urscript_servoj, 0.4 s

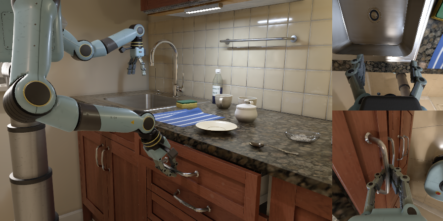R joints -21 25 99 21 -44 -84, 365 -374 25, 55 1 -84, -84 2 -55, 3. L joints 53 0 62 0 -114 0, 614 241 305, 0 0 -100, 0 -100 0, 104. Torso joints 582. Camera -213 -1089 418, 60 78 -19, 79 -61 0
servoj([-0.3657, 0.4315, 1.7311, 0.3690, -0.7671, -1.4669]) # right
rq_move(248) # right
servoj([0.9228, 0.0001, 1.0796, 0.0000, -1.9960, 0.0004]) # left
rq_move(0) # left
set_torso([0.582])

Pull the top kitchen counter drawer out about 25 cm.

servoj([-0.5018, 0.4736, 1.8178, 0.3404, -0.7109, -1.4072]) # right
rq_move(255) # right
servoj([0.9187, 0.0005, 1.0884, 0.0009, -1.9998, -0.0001]) # left
